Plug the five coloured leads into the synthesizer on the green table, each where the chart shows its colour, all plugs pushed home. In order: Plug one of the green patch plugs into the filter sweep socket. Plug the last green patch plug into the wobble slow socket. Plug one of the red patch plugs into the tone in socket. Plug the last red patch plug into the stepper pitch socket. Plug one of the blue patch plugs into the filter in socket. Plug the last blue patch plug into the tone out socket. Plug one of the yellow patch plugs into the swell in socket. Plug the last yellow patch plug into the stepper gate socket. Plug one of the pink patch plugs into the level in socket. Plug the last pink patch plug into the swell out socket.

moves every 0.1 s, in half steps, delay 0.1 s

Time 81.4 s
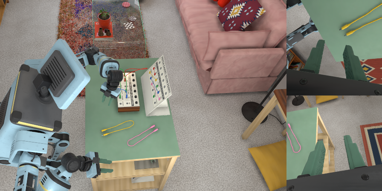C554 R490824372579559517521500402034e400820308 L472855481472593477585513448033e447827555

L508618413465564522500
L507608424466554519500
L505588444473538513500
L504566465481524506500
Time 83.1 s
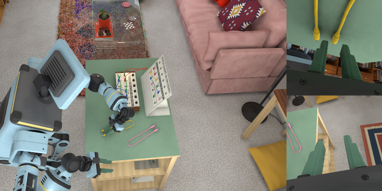C554 R490824372579559517522500402034e399820308 L472896455439574472541500409022e452855526

L497522499
L500512500
L500508500502498499500
hold
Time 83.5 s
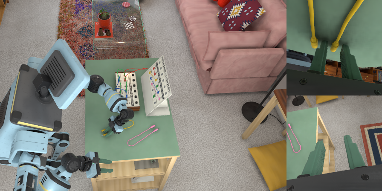C554 R490824372579559517522500402034e399820308 L472900455439574472541500409023e451857526

L500508500500500500477
hold
hold
hold
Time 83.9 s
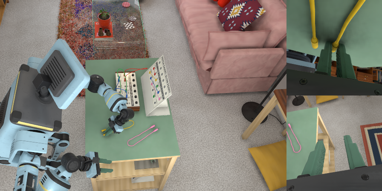C554 R490824372579559517522500402034e400820308 L472900455439574472542500409009e451857526

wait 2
L499498498
L499486498
L501460502501500497500e508476512
L504436513502500493500e510462524
